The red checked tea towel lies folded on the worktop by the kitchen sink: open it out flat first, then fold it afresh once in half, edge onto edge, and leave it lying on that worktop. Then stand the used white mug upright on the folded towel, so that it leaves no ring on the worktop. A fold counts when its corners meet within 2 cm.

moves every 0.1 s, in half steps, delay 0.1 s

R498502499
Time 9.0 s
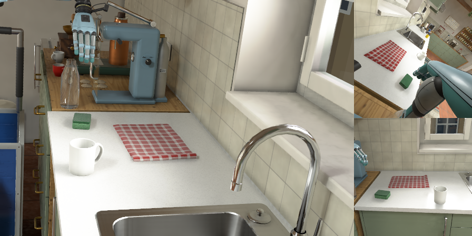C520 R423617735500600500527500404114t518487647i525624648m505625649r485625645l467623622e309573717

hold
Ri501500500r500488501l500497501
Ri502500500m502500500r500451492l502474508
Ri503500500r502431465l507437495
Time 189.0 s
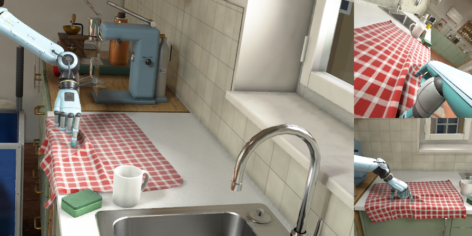C520 R425673656500600500524500403079t517491647i518624648m508552588r488548579l475547571e310582706

Rt502500500
Rt502500500
hold
Ri501498500
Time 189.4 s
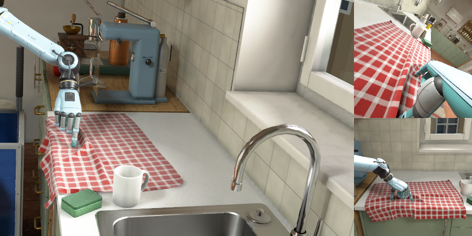C520 R426673656500600500524500403079t518491647i518624648m508552588r488548579l475547571e310582706

hold
R500500500i501499500
R510482502
R524464504i500498501
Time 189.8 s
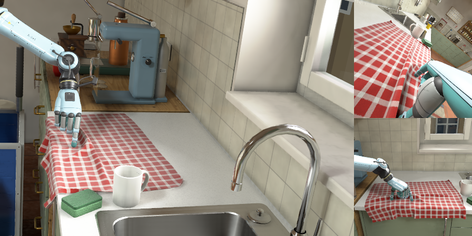C520 R426673657500600500524500403079t519491647i519623648m508552588r488548579l475547571e310582706

R552454510500498500500t500498500i500500501
R576460515500496500500t499496500i500501500
R601474520500494500500
R619488524501492498500
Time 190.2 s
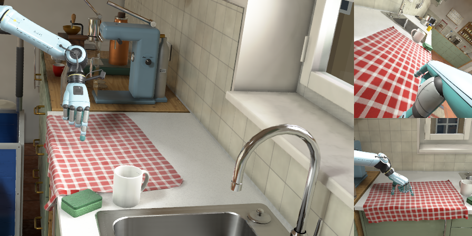C520 R437666659499600500525500403083t518487647i519623648m508552588r488548579l475547571e318582705

R629494526501492498500
R633498525501490498500
R635498526501490498500
R632500524501490498500
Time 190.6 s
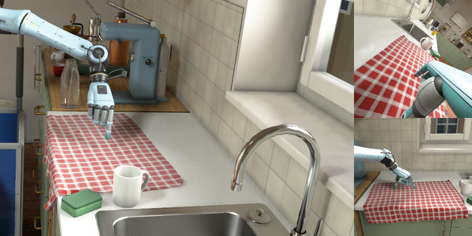C520 R458665663499600500530501405083t518487647i519623648m508552588r488548579l475547571e336587704

R615508523501492498500
R593518519
R566534511
R544544507501498498500
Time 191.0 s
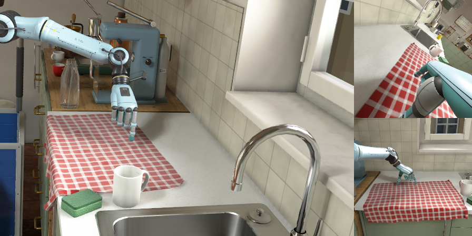C520 R475667666499600501533501406083t518487647i519623648m508552588r488548579l475547571e351593704

R524544504
R512534502
R502520501
hold
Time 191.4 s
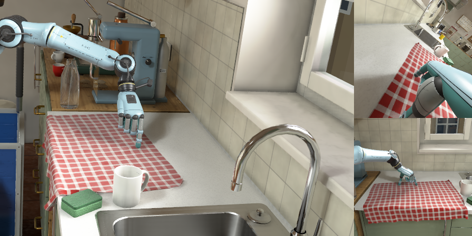C520 R479673667499600501534501406083t518487647i518624648m508552588r488548579l475547571e355595704

R498504499i500501500
R498504499
hold
hold
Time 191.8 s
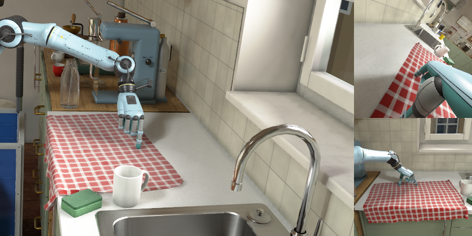C520 R479673667500600501534501406084t518487647i518625648m508552588r488548579l475547571e355595704

Ri500499500
hold
Ri499499500
hold
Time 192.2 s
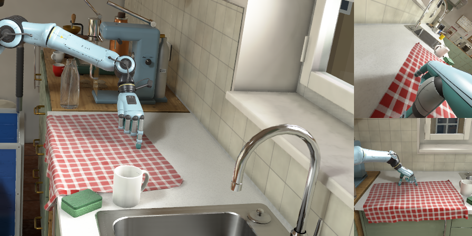C520 R479673667500600501534501406084t518487647i518625647m508552588r488548579l475547571e355595704

hold
hold
hold
Ri500498500
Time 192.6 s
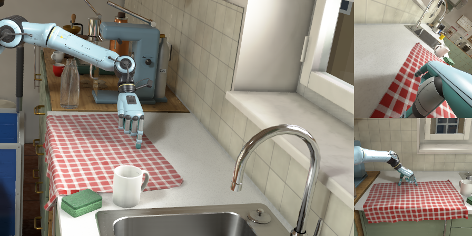C520 R479673667500600501534501406084t518487647i518625647m508552588r488548579l475547571e355595704

Rt500500499
Ri501497501
Ri501496501
Rt500500501i501494502
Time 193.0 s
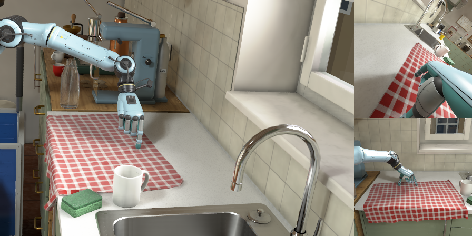C520 R479673667500600501534501406083t518487646i518624647m508552588r488548579l475547571e355595704

Ri501493502
Ri500492503
Ri500491502
Ri500491502
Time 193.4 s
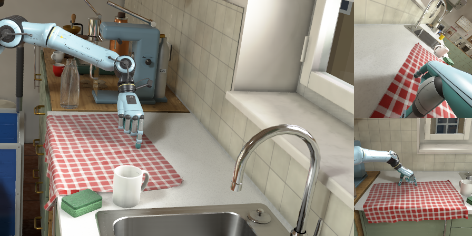C520 R479673667500600500534500406080t518487647i518618649m508552588r488548579l475547571e354595704

hold
Ri501495501
Ri501495501
hold
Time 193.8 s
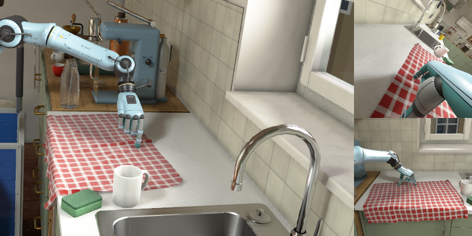C520 R479673666500600500534500406079t518487647i518615650m508552588r488548579l475547571e354595704

hold
Ri501495501
hold
hold
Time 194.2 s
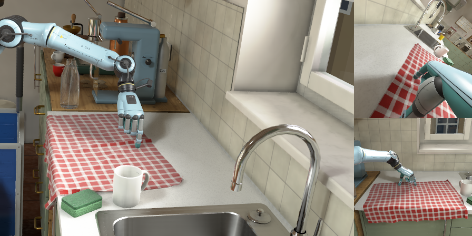C520 R479673666500600500534500406078t518487647i518614650m508552588r488548579l475547571e354595704

hold
R506508502
R515510505502502501500i500495501
R526510510
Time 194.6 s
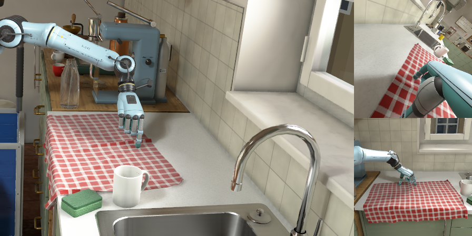C520 R479673667500600500534500406078t518487647i518613650m508552588r488548579l475547571e355595704

R534510512502504501500
R538510514
R542510513502504501500i502497501
R546510514504504501500i502498501
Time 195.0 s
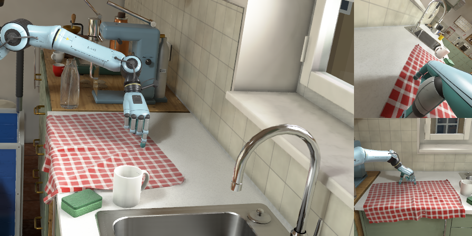C520 R486673669500600499531499405077t518487647i517612650m508552588r488548579l475547571e361599705

R550510516504506501500
R553510519504506501500
R553510519i502499500
R555510520502504501500i503499500
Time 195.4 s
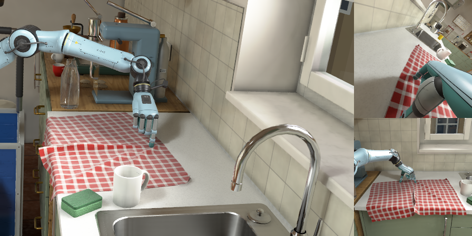C520 R494672671500600499528499404077t518487647i518612651m508552588r488548579l475547571e370605705

R555510518502504501500i502500500
R555510518502506501500i502500500
R553510517504506501500
R551508517504506499500
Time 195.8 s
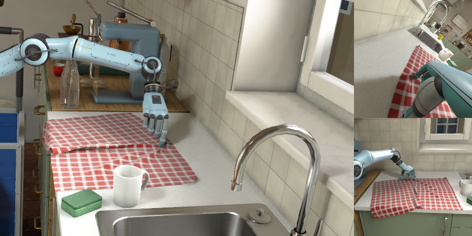C520 R502673674500600499525499403078t518487647i519614650m508552588r488548579l475547571e377610706

R546508514i501498501
R530510511
R515510505502502501500i500497501
hold
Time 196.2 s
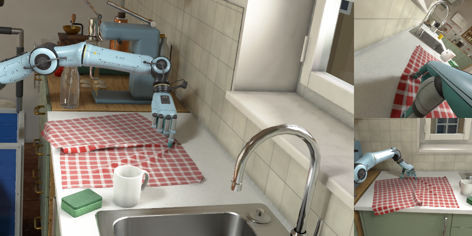C520 R509673676500600500523500403079t518487647i519615650m508552588r488548579l475547571e386618707

R500510500
hold
hold
hold
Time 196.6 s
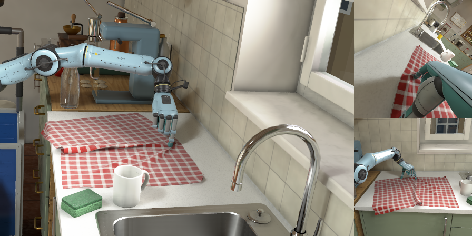C520 R510673676500600499522499403079t518487647i518615650m508552588r488548579l475547571e387619708

hold
Ri502498501
hold
Ri502498500
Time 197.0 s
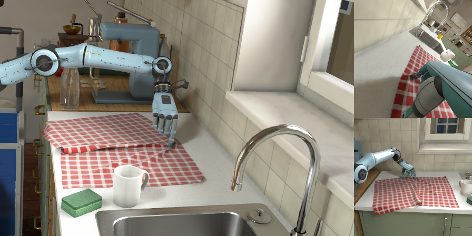C520 R510673676500600499522499403079t518487647i518615650m508552588r488548579l475547571e387619708

Ri501499500
hold
Ri501499500
hold
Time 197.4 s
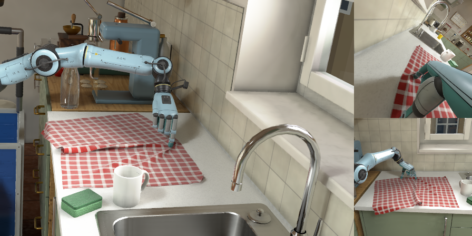C520 R510673676500600499522499403079t518487647i518616650m508552588r488548579l475547571e387619708

hold
Ri502498501
Ri502497501
hold
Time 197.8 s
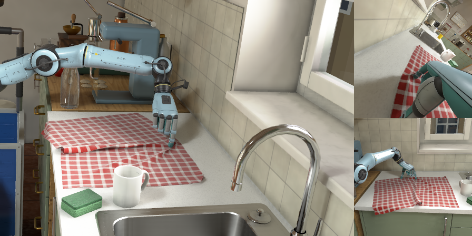C520 R510673676500600500522500403079t518487647i519616650m508552588r488548579l475547571e387619707

Ri501496501
Rt501500500
Ri501495501
hold
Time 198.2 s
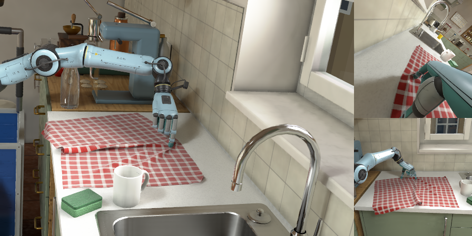C520 R510673676500600499522499403080t518487647i519616650m508552588r488548579l475547571e387619708

Ri501495501
Ri501494502
Ri500494502
Rt500501500
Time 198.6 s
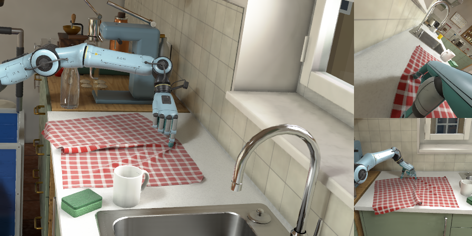C520 R510673676500600499522499403079t518487647i519615650m508552588r488548579l475547571e387619707

hold
Ri501496500
Ri501497500
Ri501498500
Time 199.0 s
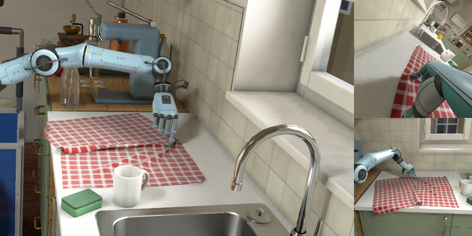C520 R510673676500600499523499403079t518487647i518615650m508552588r488548579l475547571e387619708

hold
hold
Ri500497501
hold
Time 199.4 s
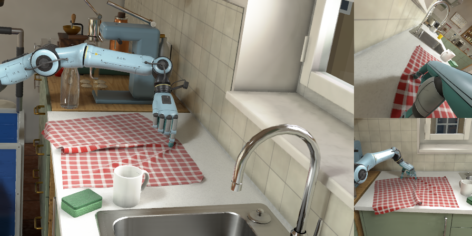C520 R510673676500600499523499403079t518487647i518615650m508552588r488548579l475547571e387619708

Ri500496501
hold
hold
Ri501497501
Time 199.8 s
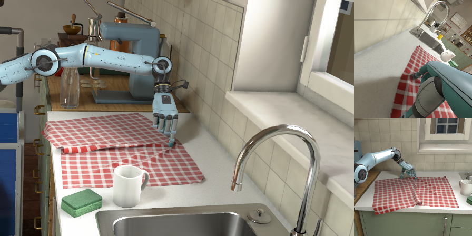C520 R510673676500600499523499403079t518488647i518615650m508552588r488548579l475547571e387619708

hold
Rt500501499
R494504500502498501500t500500501i501498500
R485482499502494501500t500499500
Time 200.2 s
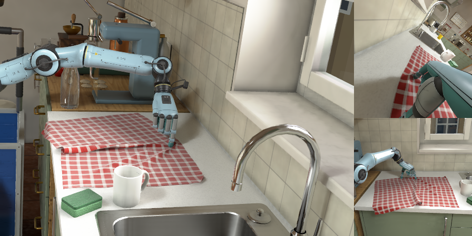C520 R510673676500600499523499403078t518488646i518615650m508552588r488548579l475547571e387619708

R473460499502486501500i500499500
R456446499502478501500
R442448502502470501500i499508498
R426466505500462500500i500509498
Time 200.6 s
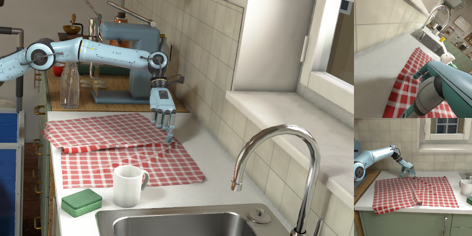C520 R506667676500600500531500405078t518488647i518615650m508552588r488548579l475547571e382614707

R416480508500454500500i500508498
R407488509500450500500
R405494510500450500500
R403494509501450498500
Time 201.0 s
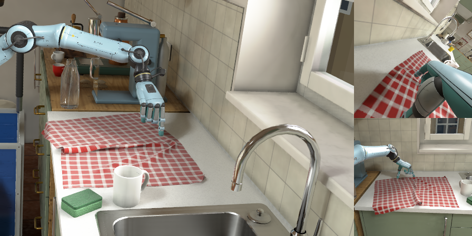C520 R493664678500600499553500415083t518487647i518624648m508552588r488548579l475547571e364600707

R403494509503450499500
R404494508502450501500
R406494508502450501500
R406494508500450500500
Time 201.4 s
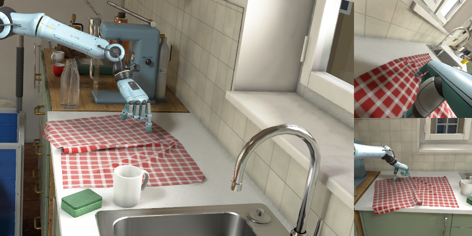C520 R476663680500600500577500437083t518487647i518624648m508552588r488548579l475547571e339587705

R406492508500450500500
R405494510500450500500
R406496508500450500500
R409500510502452501500
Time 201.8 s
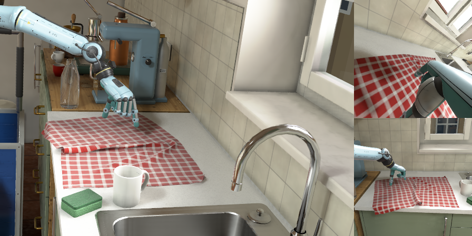C520 R463662681500600499590500457083t518487647i518624648m508552588r488548579l475547571e326583705

R414506509502454501500
R419518513502458501500
R420530516502462501500
R421540518499464502500
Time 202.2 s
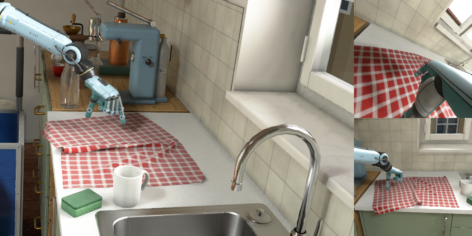C520 R448663684500600500599500484083t518487647i518624648m508552588r488548579l475547571e310580706

R426546518499466502500
R439544516499472502500
R455538511502480501500
R475532506
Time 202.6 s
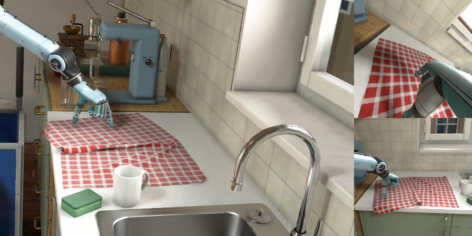C520 R438669686500600499600500499083t518487647i518624648m508552588r488548579l475547571e304580707

R489526502
R496516501
hold
R496506499
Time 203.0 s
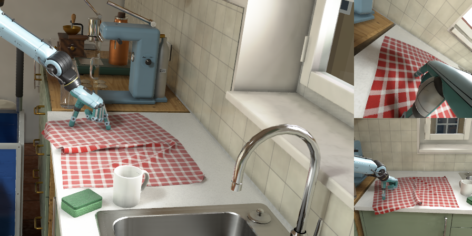C520 R436673687500600500600500503084t518487647i518624648m508552588r488548579l475547571e303580707

hold
hold
hold
hold
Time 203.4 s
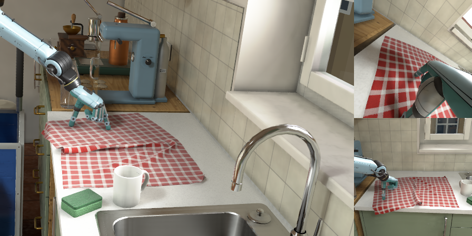C520 R436673687500600500600500503084t518487647i518625648m508552588r488548579l475547571e303580707

hold
Rt500501500
hold
Ri499499500
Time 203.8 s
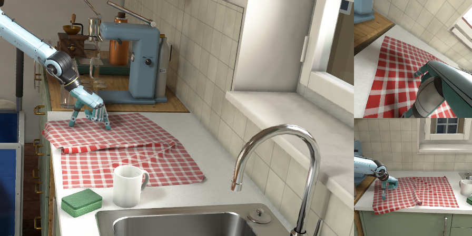C520 R436673687500600500600500503084t518487646i518625648m508552588r488548579l475547571e303580707

hold
Rt500504500
Rt500505501
Ri500498500
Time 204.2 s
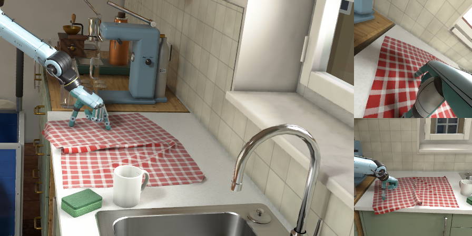C520 R436673687500600500600500503082t518488646i517624647m508552588r488548579l475547571e303580707

Rt501503501i501497501
Ri501496502
Ri501495502
Ri501493502
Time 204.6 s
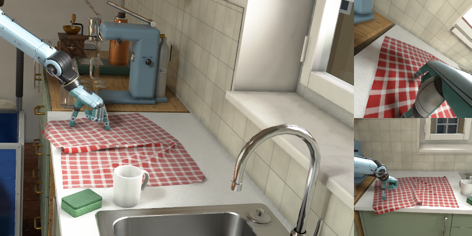C520 R436673687500600500600500503080t518490647i518623648m508552588r488548579l475547571e303580707

hold
hold
Ri500496501
hold
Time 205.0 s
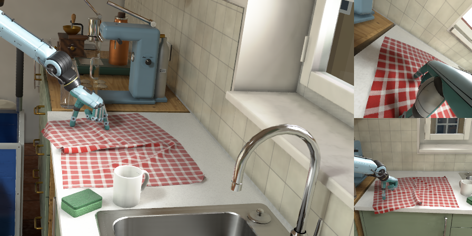C520 R436673687500600500600500503078t518490647i518619649m508552588r488548579l475547571e303580707

Ri500496501
Ri500496501
Ri500495501
hold
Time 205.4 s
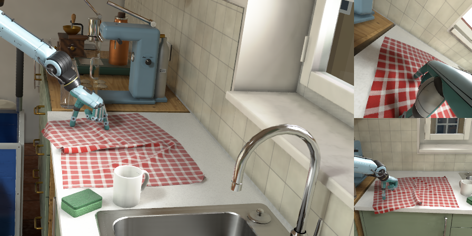C520 R436673687500600500600500503077t518490647i518618649m508552588r488548579l475547571e303580707

hold
hold
R501508515499504502500i500496501
R504508531499510502500
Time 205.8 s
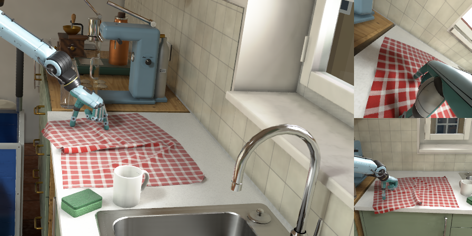C520 R437673687500600500600500502076t518490647i518617650m508552588r488548579l475547571e303580707

R505508544499514502500i501496501
R506508549499516502500t500501500
R509508550501516503500
R511508551501516503500
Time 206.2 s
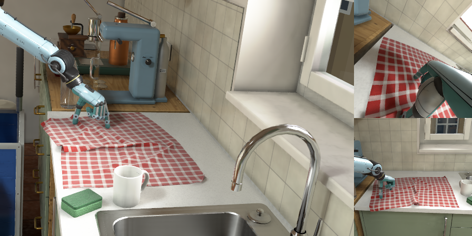C520 R438673694500600500600500494074t518491647i517615650m508552588r488548579l475547571e302580708

R512508549502516501500
R512508549500518500500
R514508550501518503500i502498500
R516508550501516503500
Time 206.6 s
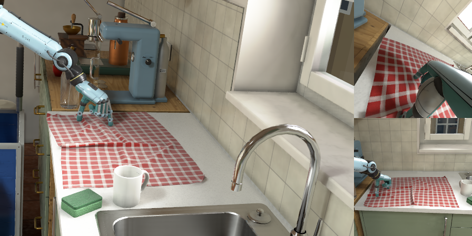C520 R440673702501600500599499484074t518491647i518614650m508552588r488548579l475547571e303579709

R517508547501516503500t501500500
R515508542499514502500i502499501
R511508529499510502500i501498501
Ri501497501
